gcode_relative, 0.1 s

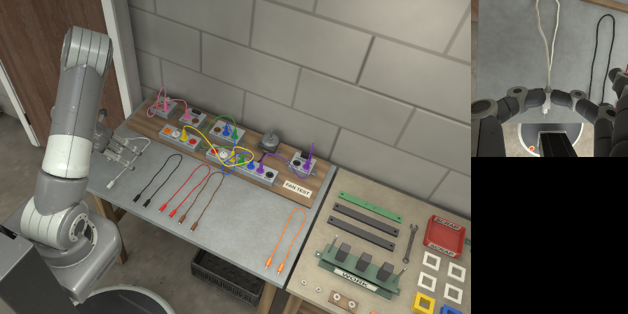R 468 224 112, 31 -16 -94, 7 -98 19, 5, tips 0 -17 157, 30 94 177, 0 11 160, -30 96 176. Base. Camera -219 -559 1289, 59 25 -77, 46 -89 6

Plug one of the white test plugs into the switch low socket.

G91 G1 X13.7 Y-6.1 Z5.6 A-0.6 B-4.1 C-1.6 S0.0
